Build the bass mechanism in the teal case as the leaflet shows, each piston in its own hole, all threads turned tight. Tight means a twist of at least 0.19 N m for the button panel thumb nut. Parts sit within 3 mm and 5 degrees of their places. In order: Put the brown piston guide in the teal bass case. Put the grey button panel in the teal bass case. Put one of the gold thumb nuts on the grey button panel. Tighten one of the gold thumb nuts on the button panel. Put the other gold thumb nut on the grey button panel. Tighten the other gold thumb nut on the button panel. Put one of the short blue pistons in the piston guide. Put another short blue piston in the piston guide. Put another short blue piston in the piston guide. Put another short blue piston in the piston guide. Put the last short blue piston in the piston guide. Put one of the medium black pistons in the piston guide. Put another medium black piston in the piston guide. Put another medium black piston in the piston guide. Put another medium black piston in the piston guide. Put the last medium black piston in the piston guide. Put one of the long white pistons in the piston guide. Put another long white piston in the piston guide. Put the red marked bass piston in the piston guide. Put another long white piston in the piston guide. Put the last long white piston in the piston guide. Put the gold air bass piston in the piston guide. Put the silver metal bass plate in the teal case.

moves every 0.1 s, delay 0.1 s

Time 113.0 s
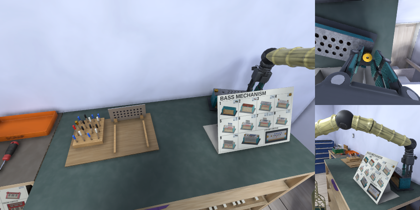C540 R654637449500600501600500495031e641543335 E495541

R500500499500449500500
R499499499500448500500
R498499499500448500500
R499499499500449500500e506508497
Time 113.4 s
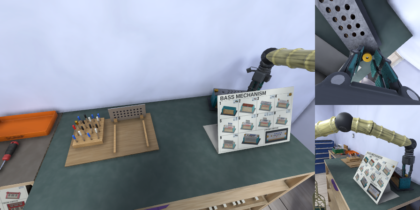C540 R653637450500600501567499574031e644547334 E495541

R500499500500449500500
R500500500500449500500
R499500500500449500500
R499499499500449500500e506508496
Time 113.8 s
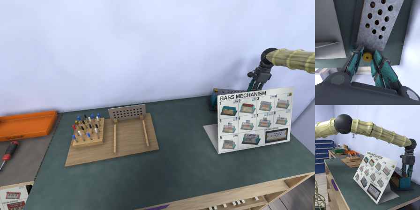C540 R653637450501600501495499600031e646550333 E495541

R499499499500449500500
R500500499500449500500
R499499500500449500480
R498498500500455501500e504506496
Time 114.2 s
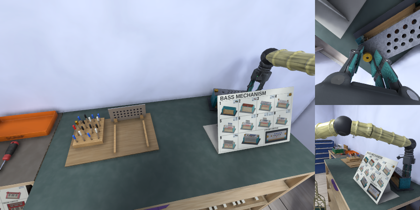C540 R654637449501600501426500568031e648552332 E495541

R498498500500465501500
R499500500500478500500
hold
hold
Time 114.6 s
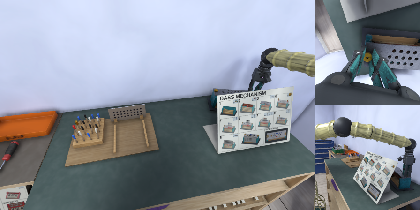C540 R653637450501600502404500529020e649554332 E495541

R499500500500502500500
R499500500500511500500
R499499500500523500500
R499499500500537500500e498496500
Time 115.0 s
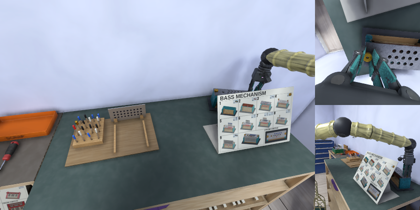C540 R653637450501600502406500535020e649554332 E495541

R499499500500547500500
R499499500500550499500e498497500
R499499500500551499500
R499499500500551500500
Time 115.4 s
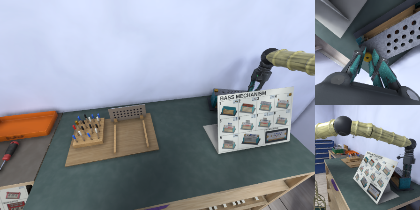C540 R654637450501600501456499590020e647552332 E495541

R499499500500551500500
R499499500500551500500
R499499500500552500500e497496502
R499499500500552499500
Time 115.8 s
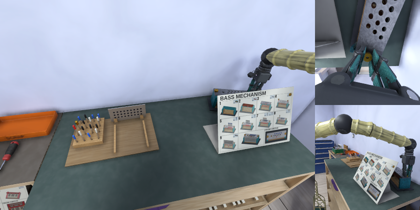C540 R654637450500600501532499595020e646549333 E495541

R499499500500551499500
R498499500500551500500
R498499500500551500500e496494502
R499499500500551500500
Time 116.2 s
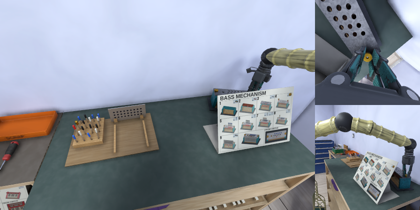C540 R654637450500600501585499553020e644546334 E495541

R499499500500551500500
R498499500500551500500e494493503
R498499500500551500500
R498498500500552500500
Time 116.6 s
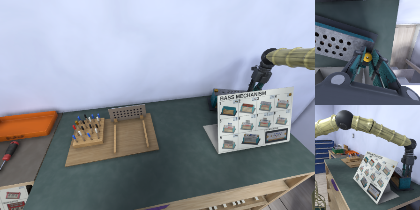C540 R654637450500600502598501478020e641543335 E495541

R498498500500553500500e492491504
R498498500500553500500
R498498501500553500500e491493505
R498498501500554500500
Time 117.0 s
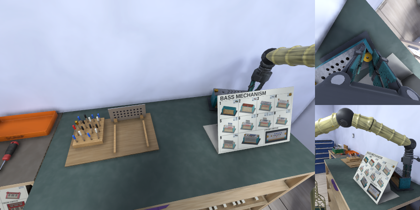C540 R654637449500600502552502414020e638539337 E495541

R498498501500554500500
R498498501500554500500e488491506
R498498501500554500500
R498498501500554500500
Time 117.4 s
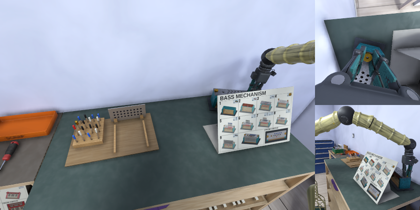C540 R654638449500600502473502404020e633535339 E495541

R498498501500554500500e485492507
R497498502500550500500
R498497502500539500500
R497497502501524500511
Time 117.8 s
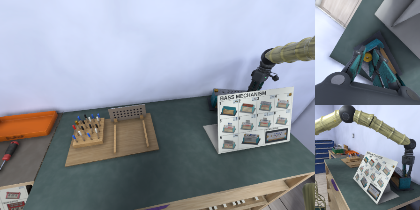C540 R654638449500600502412501453020e627532342 E495541

R498497501501501500500e502499498
R498498501500478500500e509505496
R500501499500460499500
R501501499500449500500
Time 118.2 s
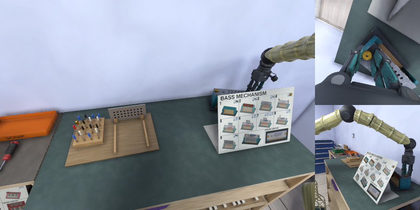C540 R653637450500600502413501450031e628532342 E495541

R499499499500446500500e516509493
R499498499500446500500
R499499499500446500500
R500500500500447500500e513510493
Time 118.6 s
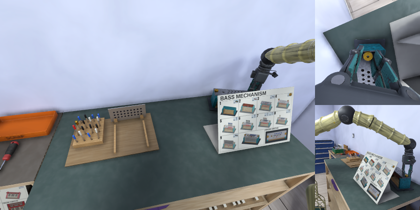C540 R653637450500600502477502403031e633536339 E495541

R500500500500447500500
R500500499500446500500
R499499499500446500500e511510495
R499499499500447500500
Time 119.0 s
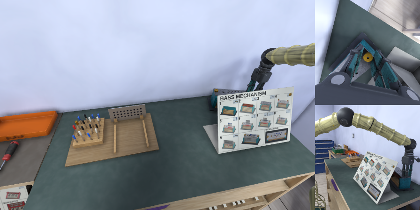C540 R653637450500600502555502417031e638540337 E495541

R499500499500447500500
R499500499500448500500e508509496
R499499500500449500500
R499499500500450500500
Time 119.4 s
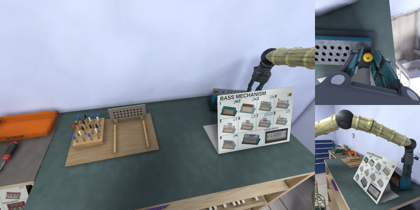C540 R653637449500600501598501482031e642544335 E495541

R499499499500449500500e506508498
R499500499500449500500
R500500499500449500500
R499499500500449500500e506508496
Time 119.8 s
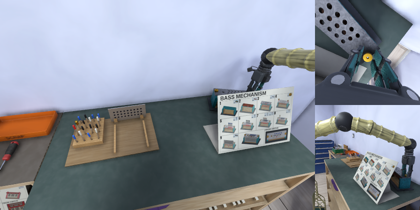C540 R653637450500600501583499556031e644547334 E495541

R499499500500449500500
R499500499500449500500
R499499499500449500500
R499499500500449500500e505508497
